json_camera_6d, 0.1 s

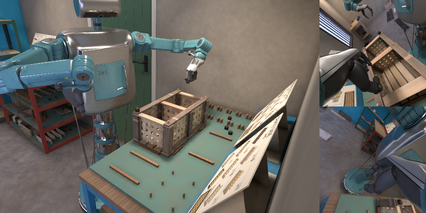R -316 16 838, -1 91 42, -48 -38 79, 38, tips 15 20 124, 24 73 125, 6 73 126. L 176 -132 1172, -1 90 43, 55 -35 76, 25, tips 17 -19 107, 17 -75 107, 6 -43 74. Base. Camera 655, 2 -90 -43
{"right": {"position": [-0.316, 0.016, 0.838], "rotation": [-0.877, 0.191, -0.441, -0.480, -0.377, 0.792], "gripper": 0.038, "thumb": [0.015, 0.020, 0.124], "index": [0.024, 0.073, 0.125], "middle": [0.006, 0.073, 0.126]}, "left": {"position": [0.176, -0.132, 1.172], "rotation": [-0.836, -0.246, 0.490, 0.548, -0.352, 0.759], "gripper": 0.025, "thumb": [0.017, -0.019, 0.107], "index": [0.017, -0.075, 0.107], "middle": [0.006, -0.043, 0.074]}, "base": [0.000, 0.000, 0.000]}

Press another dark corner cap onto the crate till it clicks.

{"right": {"position": [-0.316, 0.016, 0.838], "rotation": [-0.877, 0.190, -0.441, -0.480, -0.378, 0.792], "gripper": 0.038, "thumb": [0.015, 0.020, 0.124], "index": [0.024, 0.073, 0.125], "middle": [0.006, 0.073, 0.126]}, "left": {"position": [0.175, -0.132, 1.172], "rotation": [-0.837, -0.244, 0.490, 0.547, -0.351, 0.760], "gripper": 0.025, "thumb": [0.017, -0.019, 0.107], "index": [0.017, -0.075, 0.107], "middle": [0.006, -0.043, 0.073]}, "base": [0.001, 0.003, -0.059]}
